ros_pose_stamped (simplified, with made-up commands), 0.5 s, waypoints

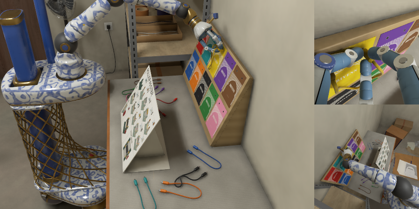R 778 -185 338, 58 -63 -52, -76 -64 -6, 9, tips 0 -14 147, 11 5 147, -11 5 147. Base. Camera 328 -1496 963, 10 81 -57, 99 -12 -1
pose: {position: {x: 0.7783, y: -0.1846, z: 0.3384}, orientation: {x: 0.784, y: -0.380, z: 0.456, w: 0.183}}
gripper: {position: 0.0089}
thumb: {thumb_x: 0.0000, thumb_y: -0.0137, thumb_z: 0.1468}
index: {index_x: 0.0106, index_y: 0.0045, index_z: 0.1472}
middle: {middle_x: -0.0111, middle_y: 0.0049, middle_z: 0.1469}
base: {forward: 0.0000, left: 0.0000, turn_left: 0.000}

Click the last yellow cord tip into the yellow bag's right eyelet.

pose: {position: {x: 0.7802, y: -0.1859, z: 0.3368}, orientation: {x: 0.784, y: -0.379, z: 0.456, w: 0.182}}
gripper: {position: 0.0000}
thumb: {thumb_x: 0.0000, thumb_y: -0.0136, thumb_z: 0.1468}
index: {index_x: -0.0011, index_y: 0.0025, index_z: 0.1420}
middle: {middle_x: 0.0002, middle_y: 0.0027, middle_z: 0.1419}
base: {forward: 0.0001, left: -0.0001, turn_left: 0.000}
